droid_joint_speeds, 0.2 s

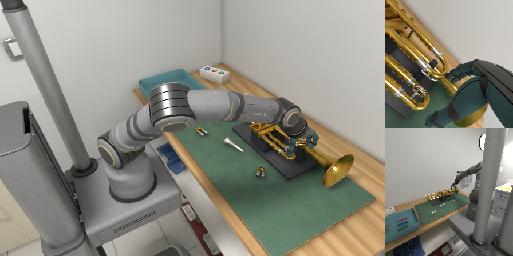R joints 68 44 56 94 -39 27 0, 558 -184 140, 0 0 -100, 100 -2 0, 71, tips 13 -3 104, 20 81 105, 6 81 105. Torso joints 580. Base. Camera -10 -626 747, 33 73 -60, 88 -47 -8

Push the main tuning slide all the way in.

[-0.05, -0.05, -0.03, 0.04, -0.01, -0.03, 0.07, 0.12, 0.000, 0.000, 0.000, 0.000, 0.000, 0.000, 0.000, 0.000, 0.000, 0.000, 0.000, 0.000, 0.00]
